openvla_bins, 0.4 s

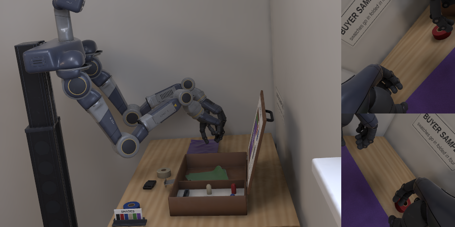R 174 112 1898, 10 96 25, 95 -17 25, 27, tips 15 26 124, 24 68 125, 6 68 125, -10 40 66, -21 39 60. L 206 66 2093, 12 94 31, -92 -1 39, 26, tips 15 -26 125, 21 -67 125, 4 -67 125, -13 -68 121, -27 -70 109. Base. Camera 696, -10 -96 -25

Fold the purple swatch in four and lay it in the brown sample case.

129 120 144 124 86 116 72 128 128 128 128 128 128 128 128 128 128 128 128 128 128 128 101 132 108 133 198 148 70 128 128 128 128 128 128 128 128 128 128 128 128 128 128 128 128 128 128
